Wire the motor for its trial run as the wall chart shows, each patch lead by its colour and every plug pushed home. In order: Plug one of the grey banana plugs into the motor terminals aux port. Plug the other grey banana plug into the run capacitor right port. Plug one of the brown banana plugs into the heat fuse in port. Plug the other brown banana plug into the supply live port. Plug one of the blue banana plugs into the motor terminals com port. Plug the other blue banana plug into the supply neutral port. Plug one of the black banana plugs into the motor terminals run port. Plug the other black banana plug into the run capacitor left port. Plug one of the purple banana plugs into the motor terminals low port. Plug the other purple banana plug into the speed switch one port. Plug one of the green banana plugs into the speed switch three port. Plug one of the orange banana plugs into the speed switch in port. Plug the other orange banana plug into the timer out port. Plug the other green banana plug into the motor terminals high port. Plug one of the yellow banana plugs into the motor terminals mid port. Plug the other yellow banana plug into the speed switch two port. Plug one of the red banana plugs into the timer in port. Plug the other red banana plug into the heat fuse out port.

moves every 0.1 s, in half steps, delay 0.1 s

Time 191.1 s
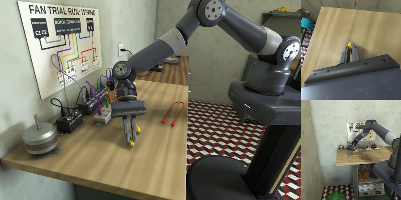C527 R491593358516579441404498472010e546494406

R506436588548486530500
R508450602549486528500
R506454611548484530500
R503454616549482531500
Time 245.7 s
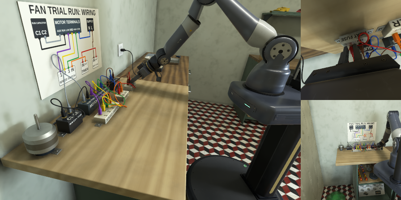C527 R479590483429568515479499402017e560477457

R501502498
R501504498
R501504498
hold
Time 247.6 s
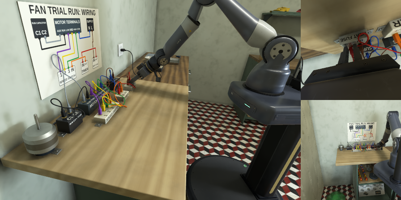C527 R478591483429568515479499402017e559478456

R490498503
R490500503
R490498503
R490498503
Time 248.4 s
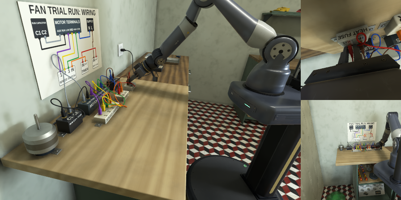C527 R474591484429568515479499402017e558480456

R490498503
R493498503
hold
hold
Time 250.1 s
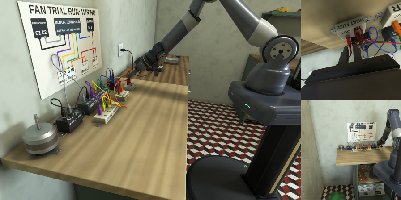C527 R475584484429568515479499402012e561474455

hold
hold
R502498501
hold
hold
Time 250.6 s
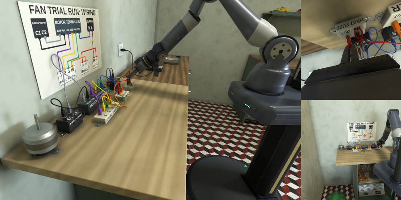C527 R475584484429568515479499402006e561475455

R502506501
R502512501
R502520501500502500500
R502528501
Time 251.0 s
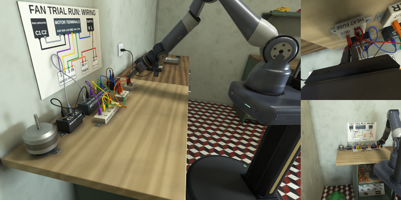C527 R475584484428567515479499402006e561475455

R503536500
R501538498
R500538500
R500536500
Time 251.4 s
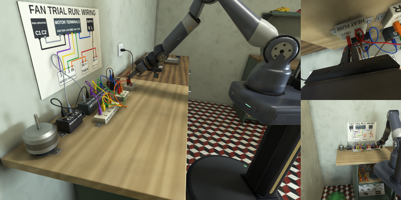C527 R475585484427566516478499402006e560476456

R500528500
R500520500
R501514498
R500510500
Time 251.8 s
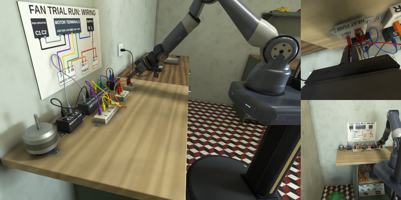C527 R475585484427567516478499402006e560476456

R500508500
hold
hold
R500500500500500500500
hold
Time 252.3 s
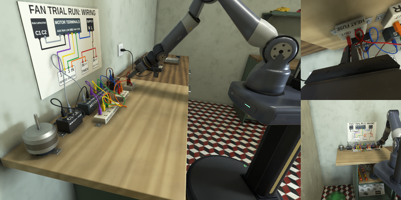C527 R475585484428568516478499402006e560476455

hold
hold
R500498500
hold
hold
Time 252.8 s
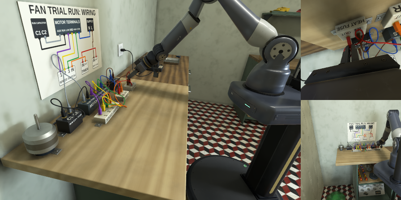C527 R475585484428568516478499402006e561475455

hold
R502498501500500500513
hold
hold
R501500498
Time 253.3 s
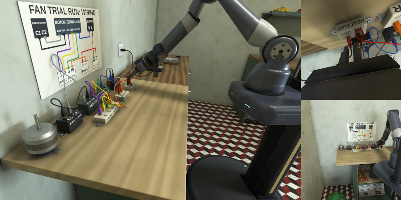C527 R475585484428568516478499402019e561475455

hold
hold
R506496499
R521484495500500497500
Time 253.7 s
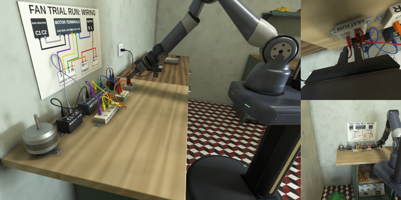C527 R475585484428568516478499402019e560475455

R540468492
R560444489497500498500
R572426485495500496500
R573414484496498495500
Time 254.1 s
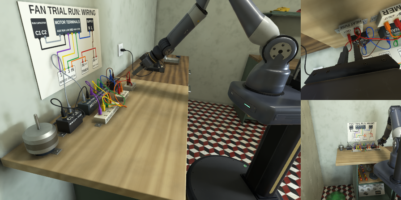C527 R484576482430570514478498402019e566467454

R571408484498498496531
R564404487500500500500
R558406488503500502500
R546422491503500502500
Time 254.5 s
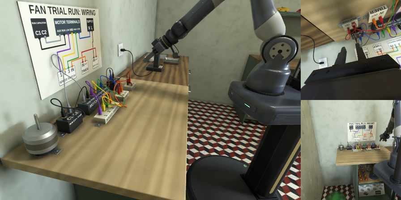C527 R499556478430571513479498402036e584450448

R534444495502502504500
R520466497
R510482497502500501500
hold
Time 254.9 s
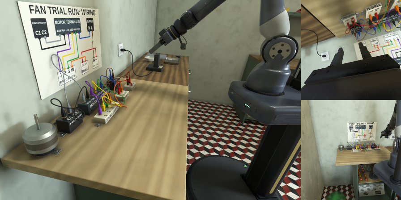C527 R505545477429569515478499402050e596443442

R502496501
hold
hold
hold
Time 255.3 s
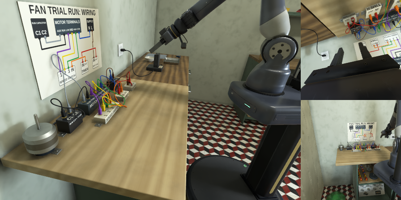C527 R505544477429569515479499402050e597442442

hold
hold
hold
hold
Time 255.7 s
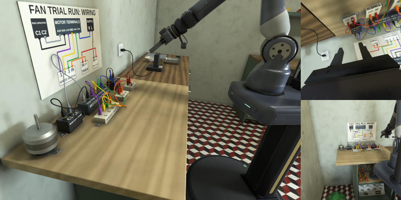C527 R505544477429569515479499402050e597442442

hold
hold
hold
hold
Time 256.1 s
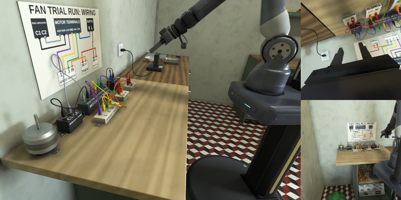C527 R505544477429569515479499402050e597442442

done
